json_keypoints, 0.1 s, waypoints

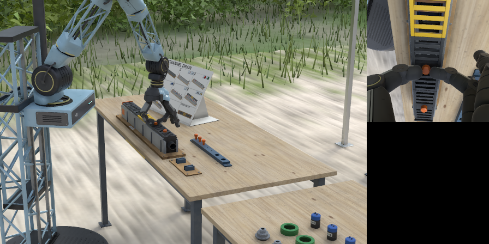R 470 204 92, -3 -2 -100, 85 52 -4, 12, tips 0 -22 156, 30 95 176, 0 13 157, -30 94 176. Base. Camera 989 -2410 925, -14 94 -30, 99 15 0
{"arm": {"points": [473.0, 207.3, 212.2, 456.0, 196.2, 92.9, 483.0, 212.6, 91.7], "thumb": [0.0, -21.8, 156.0], "index": [30.3, 95.1, 176.2], "middle": [0.0, 13.1, 157.4], "ring": [-30.3, 94.4, 176.2]}, "base": [0.0, 0.0, 0.000]}

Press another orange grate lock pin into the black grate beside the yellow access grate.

{"arm": {"points": [482.8, 209.5, 232.2, 459.1, 193.6, 113.2, 499.7, 218.1, 111.3], "thumb": [0.0, -29.4, 157.1], "index": [30.3, 111.1, 167.2], "middle": [0.0, 24.5, 159.4], "ring": [-30.3, 109.4, 168.2]}, "base": [-0.1, 0.0, 0.000]}
